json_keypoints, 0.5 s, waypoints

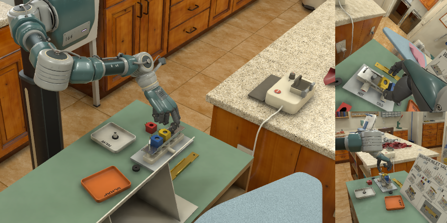R 534 -12 976, -1 1 -100, 100 0 -1, 50, tips 15 14 124, 24 79 126, 6 80 125, -10 40 66, -21 39 59. Base. Camera 1312 -1154 2045, -45 67 -59, 81 59 5
{"arm": {"points": [535.9, -12.6, 1095.6, 499.3, -11.7, 976.1, 569.4, -12.0, 975.2], "thumb": [14.5, 14.4, 124.3], "index": [23.8, 79.2, 125.6], "middle": [6.2, 79.9, 125.1], "ring": [-9.9, 40.3, 66.1], "little": [-21.1, 39.4, 59.4]}, "base": [0.0, 0.0, 0.000]}

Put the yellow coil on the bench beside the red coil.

{"arm": {"points": [536.2, -13.6, 1057.9, 500.1, -12.6, 938.2, 570.6, -13.0, 937.7], "thumb": [14.6, 14.2, 124.3], "index": [23.7, 78.6, 125.7], "middle": [6.2, 80.2, 125.0], "ring": [-9.9, 40.5, 65.8], "little": [-21.4, 39.5, 59.0]}, "base": [0.0, 0.1, 0.000]}
